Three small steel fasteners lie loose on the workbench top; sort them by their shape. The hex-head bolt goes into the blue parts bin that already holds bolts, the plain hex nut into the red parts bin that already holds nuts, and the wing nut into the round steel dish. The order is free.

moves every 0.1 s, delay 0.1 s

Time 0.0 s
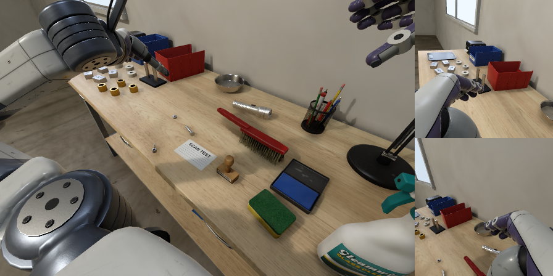C543 R551513314433564536526474593096t515488623i521606624m504606625r487607622l472604602e621539223 L466541369548567557561522423096t515512623i521394624m504394625r487393622l472396602e386553306

hold
Lm500502500
Li498500500m500519499r500511501l500502501
Li496500500m500544485r500542494l502524507
Li495500500m502555462r502563467l506554496
Lm502540457r503550448l507560468
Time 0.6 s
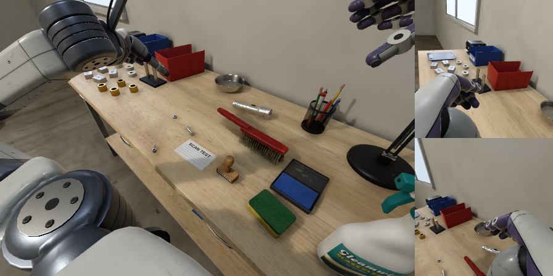C543 R551513314433564536526474593096t515488623i521606624m504606625r487607622l472604602e621539223 L466541369548567557561522423080t515512623i517394624m504440608r488438613l474424609e386553306

Li498500500m502517470l505538455
Ll501511465
Lm500501494l500500486
Lt500499500i500501500m500500495r500499495l500499494
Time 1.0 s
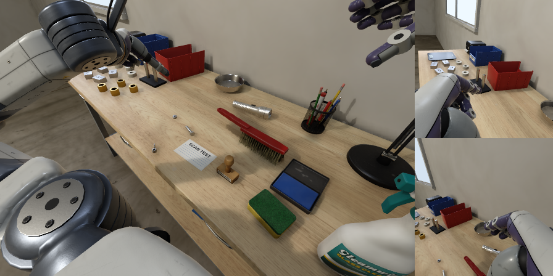C543 R551513314433564536526474593096t515488623i521606624m504606625r487607622l472604602e621539223 L466541369548567557561522423071t515512623i515395624m506457578r490461570l478462563e386553306

L500505503499500501500t500495501i500505501
L499512508496499501500t500479504i500521504m500500497r500500496l501500497
L497523516493498502500t500492501i500507501m500500499r500500499l500499499
L496533523490498504500t500486502i500514502m500500499r500500498l500499499
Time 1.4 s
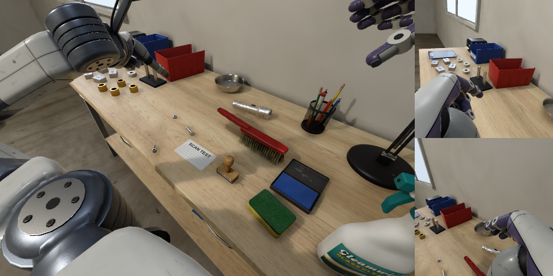C543 R551513314433564536526474593096t515488623i521606624m504606625r487607622l472604602e621539223 L465546372546570554561519423050t515498626i515409627m506457573r490460566l479461559e386553306

L495542528489497505500t500502498i500498498m500500501r500500501l500500501
L495547530489497505500t500500499i500500499r500500501
L495550530489497505500t500498495i499504488r500500501e505497511
L495551529488497505500t500492489i500510484e508499516
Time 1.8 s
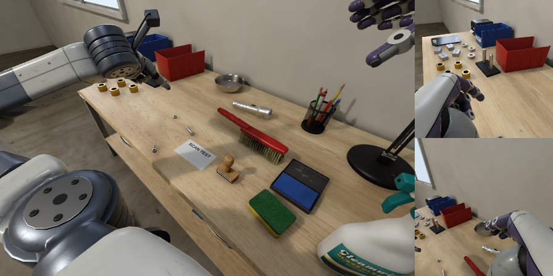C543 R551513314433564536526474593096t515488623i521606624m504606625r487607622l472604602e621539223 L463564383539581544563511423047t515496624i515412624m506457574r490460566l479461560e387550308

L496552528487496506500t501488483i501510484
L496553526486495507500t501490486i502510492
L497552522487496507500t501489492i502511497
L498549518489496506500t501490497i501508499
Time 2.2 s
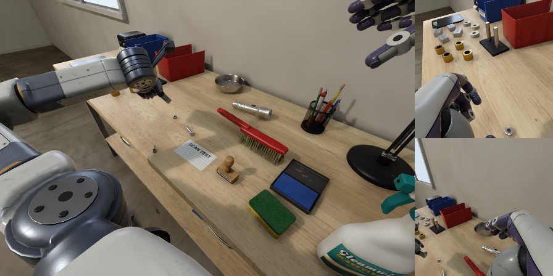C543 R551513314433564536526474593096t515488623i521606624m504606625r487607622l472604602e621539223 L461586393530590530566503425025t517482607i517427608m506457574r490460566l479461560e392550317

L499541511493497504500t500493498i501505498m500500499r500500499l500499499
L499529505496498503500t500499500i500501500m500499500
L499517502497499502500t500501500m500499500
L500507501t500499501m500500501
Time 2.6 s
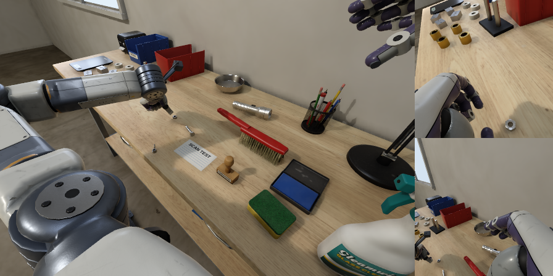C543 R551513314433564536526474593096t515488623i521606624m504606625r487607622l472604602e622539223 L461599396525594524568500427018t517477606i517431608m506456574r490460566l478461559e395550322

Lt500494498i501507497m500500499r500500499
Lt501487495i502514494m500500497r500500497l500500497
Lt500501500i499499501m500501500r500500501l500500501
L501501500t500504502i499493503m500500501l500500501
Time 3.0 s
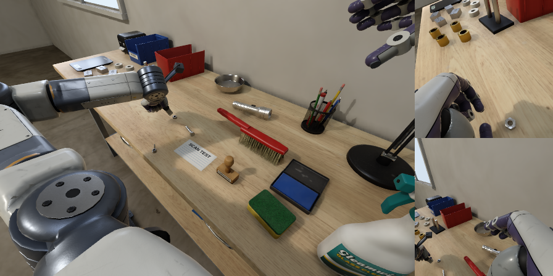C543 R551513314433564536526474593096t515488623i521606624m504606625r487607622l472604602e621539223 L461599396525594523569500427005t517468604i519440605m506456572r490460564l478461558e395550322

L505504503500498500500m500500502
L509509507500496500500
L514515511500494500500
L515519512500493500500
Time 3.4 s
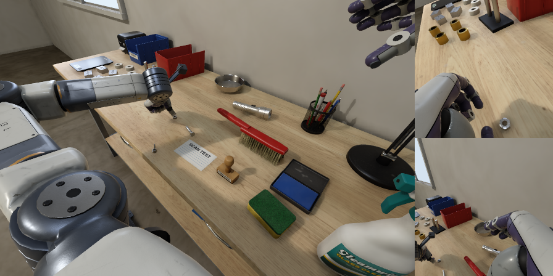C543 R551513314433564536526474593096t515488623i521606624m504606625r487607622l472604602e621539223 L464603399524594524572500431015t517474607i517431608m506456574r490460566l478460559e399551327

L512520509500494500500
L506518505501495500500
L501516501
L500512500
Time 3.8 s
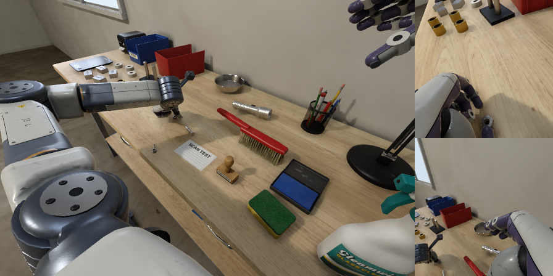C543 R551513314433564536526474593096t515488623i521606624m504606625r487607622l472604602e621539223 L467610401522594526577500436015t517474607i517431608m506456574r490460566l478460559e404554332

L500507500
hold
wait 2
Lt500495500i500505500
hold
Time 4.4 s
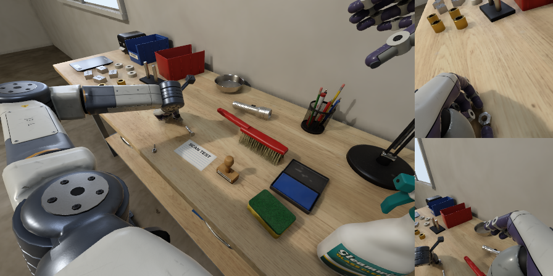C543 R551513314433564536526474593096t515488623i521606624m504606625r487607622l472604602e621539223 L467612401522594527577500436015t517474606i517431608m506456574r490460566l478460559e404554332

Li500505500
Li501505500
Li501505500
Lt500499500i501505500
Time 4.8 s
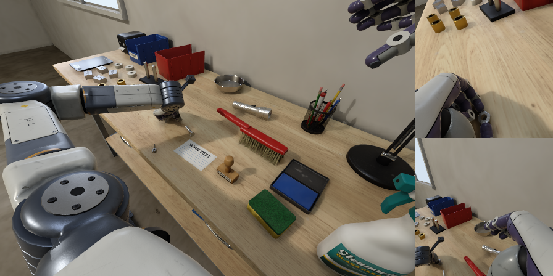C543 R551513314433564536526474593096t515488623i521606624m504606625r487607622l472604602e621539223 L467612401522594527577500436007t518469606i518438608m506457574r490460566l478460559e404554332

Lt500497500i500505500
Lt500500499i500501499
Lt500498499i500502498m500500498r500500498l501500499
Li500503498m500500497r500500497l501500497
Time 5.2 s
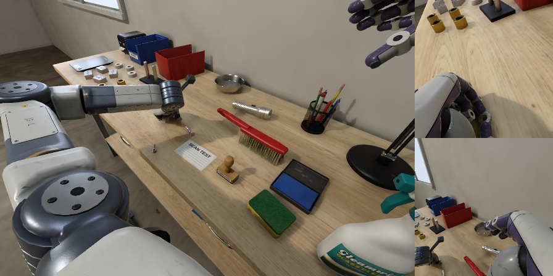C543 R551513314433564536526474593096t515488623i521606624m504606625r487607622l472604602e621539223 L467612401522594527577500436005t518469606i518441608m506457574r490460566l478460559e404554332

Lm500500497
Lm500500497r500500497l500500498
Lm500500497l500500498
Lr500499498
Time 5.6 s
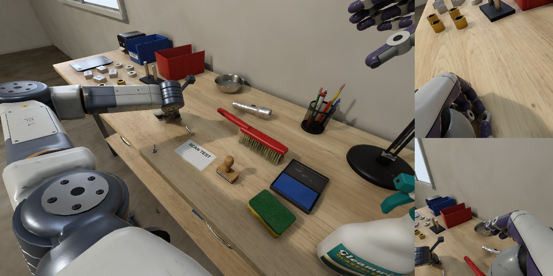C543 R551513314433564536526474593096t515488623i521606624m504606625r487607622l472604602e621539223 L467612401522594527577500436004t518468606i518440608m506456569r490460562l479460556e404554332

hold
L500499500
L500492500
L500485501500502501500
L501479501499508503500
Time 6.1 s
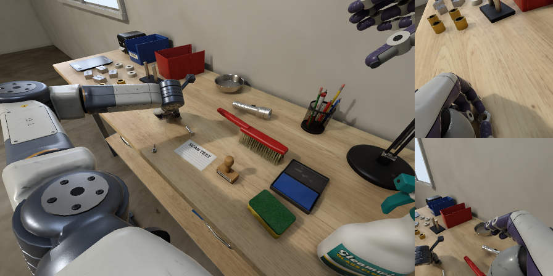C543 R551513314433564536526474593096t515488623i521606624m504606625r487607622l472604602e621539223 L467609401522594526576501435004t518468606i518440608m506456569r490459561l479460555e404553332

L502479502499515504500
L506481505499521505500
L510485507498524506500
L515489511498525506500
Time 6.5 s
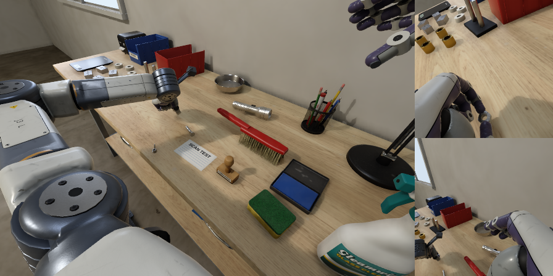C543 R551513314433564536526474593096t515488623i521606624m504606625r487607622l472604602e622539223 L469602402521596519557504418004t518468606i518440608m506456568r490459561l479460555e402552330

L518492513498526505500
L522495515498527505500
L523498516498527504500
L525500516498527503500
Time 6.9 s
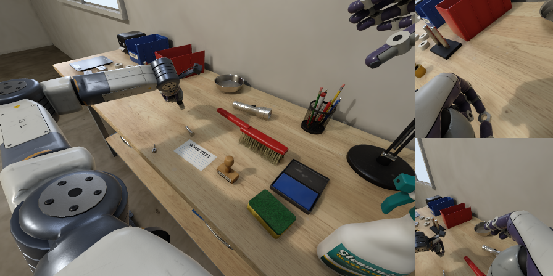C543 R551513314433564536526474593096t515488623i521606624m504606625r487607622l472604602e622539223 L477599408519598508523504403004t518468606i518440608m506456568r490459561l479460555e404553333

L523500516498526502500
L521500515498524501500
L518499513499521501500m500500499r499499499l500499500
L514499510499516501500
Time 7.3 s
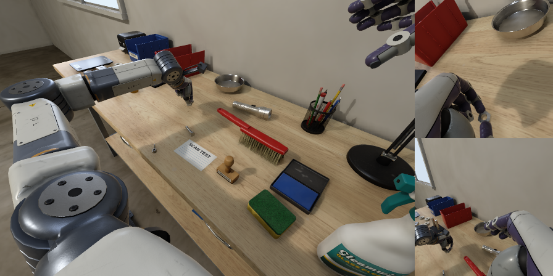C543 R551513314433564536526474593096t515488623i521606624m504606625r487607622l472604602e621539223 L486600413518598499491501400004t518468606i518440608m506456568r490459561l479460555e409555337

L510499506500511500500
L505500503
hold
L500500500500500500500
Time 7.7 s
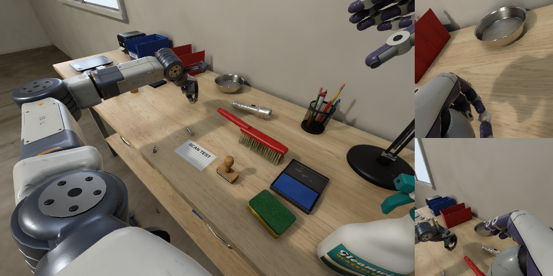C543 R551513314433564536526474593096t515488623i521606624m504606625r487607622l472604602e622539223 L488599415518598497481501402004t518468606i518440608m506456568r490458560l478459555e411556338

hold
L500500500
R500499500 L500499500
R500495500e500495500 L500495500e500494500
R500488500e500489500 L500488500e500487500
R500482500e500483500 L500482500e500481500
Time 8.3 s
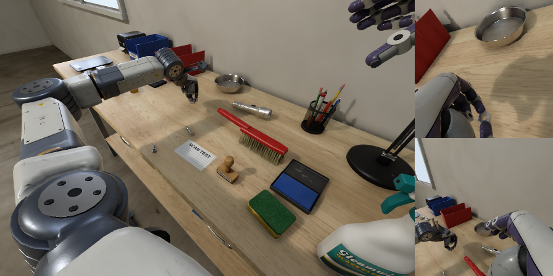C543 R551513314433564536526474593096t515488623i521606624m504606625r487607622l472604602e621538223 L488599415518598497481501402004t518468606i518440608m506456568r490458560l478459555e411555338

R500478499e500479500 L499478499e500478500
R500473500e499475500 L499474500e500476500
R500472500e499474501 L500472500e500477500
R500475500e499476501 L500475500e500479500
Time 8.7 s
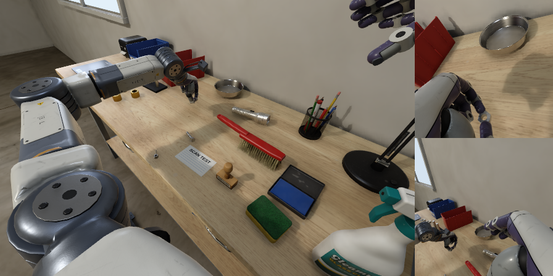C543 R551511314433564536526474593096t515488623i521606624m504606625r487607622l472604602e621537223 L488598415518598497481501402004t518468606i518440608m506456568r490458560l478459555e411554338

R500479500e500478500 L500479500e500479500
R500479500e500478500 L500479500e500478500
R500478500e500478500 L500478500e500477500
R500477500e500477500 L500476500e500478500
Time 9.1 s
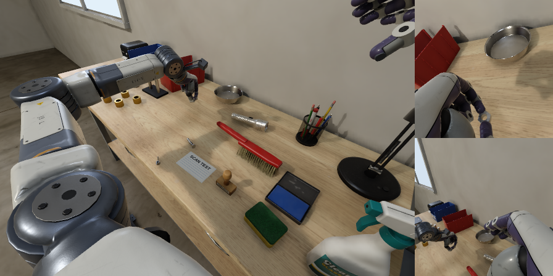C543 R551511314433564536526474593096t515488623i521606624m504606625r487607622l472604602e621538223 L488597415518598497481501402004t518468606i518440608m506456568r490458560l478459555e411555338

R500478500e500478500 L500477500e500478500
R500478500e500478500 L500478500e500478500
R500479500e500479500 L500479500e500478500
R500478500e500478500 L500478500e500478500
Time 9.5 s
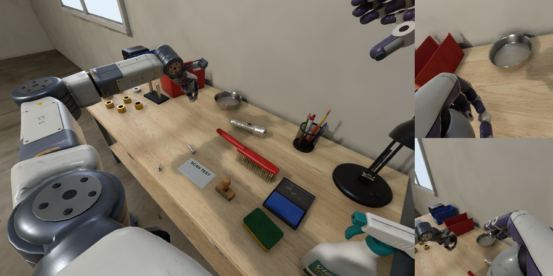C543 R551511314433564536526474593096t515488623i521606624m504606625r487607622l472604602e621537223 L488597415518598497481501402004t518468606i518440608m506456568r490458560l478459555e411554338

R500477500e500477500 L500477500e500478500
R500477500e500477500 L500478500e500477500
R500477500e500477500 L500477500e500477500
R500479500e500478500 L500478500e500477500
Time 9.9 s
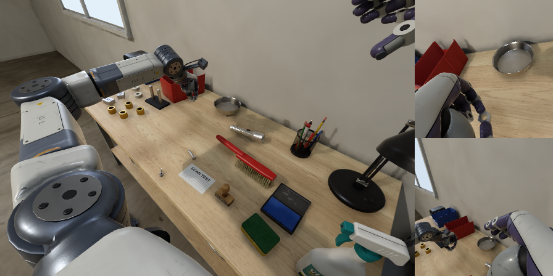C543 R551511314433564536526474593096t515488623i521606624m504606625r487607622l472604602e621537223 L488597415518598497481501402004t518468606i518440608m506456568r490458560l478459555e411554338

R500479500e500479500 L500479500e500478500
R500479500e500479500 L500479500e500479500
R500479500e500479500 L500479500e500479500
R500481500e501480500 L500481500e500479500
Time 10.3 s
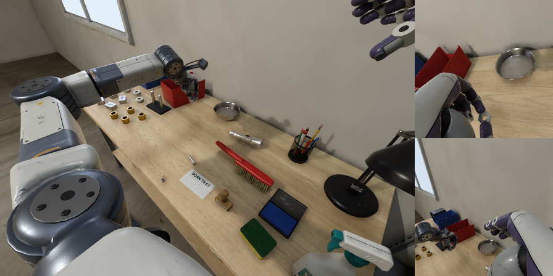C543 R551511314433564536526474593096t515488623i521606624m504606625r487607622l472604602e621537223 L488597415518598497481501402004t518468606i518440608m506456568r490458560l478459555e411554338

R500484500e502482498 L500484500e500478500
R500490500e501487498 L500490500e500484500
R500496500
hold
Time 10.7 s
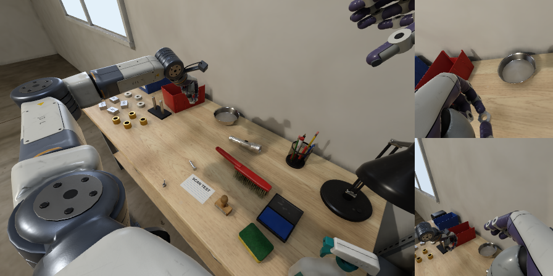C543 R551513314433564536526474593096t515488623i521606624m504606625r487607622l472604602e622539223 L488599415517598497481501402004t518468606i518440608m506456568r490458560l478459555e411555338

hold
hold
hold
hold
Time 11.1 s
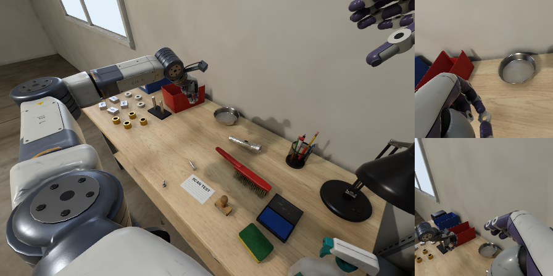C543 R551512314433564536526474593096t515488623i521606624m504606625r487607622l472604602e621539223 L488599415518598497481501402004t518468606i518440608m506456568r490458560l478459555e411555338

B500501499
B500505497
B500511495
B500516492
B500521489
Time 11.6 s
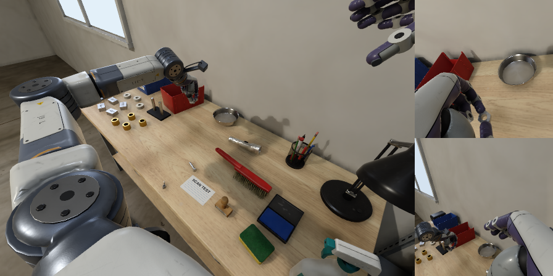C543 R551512314432564536526474593096t515488623i521606624m504606625r487607622l472604602e621539223 L488599415517598497481501402004t518468606i518440608m506456568r490458560l478459555e410555339

B500526486
B499531484
B499536482
B499540479
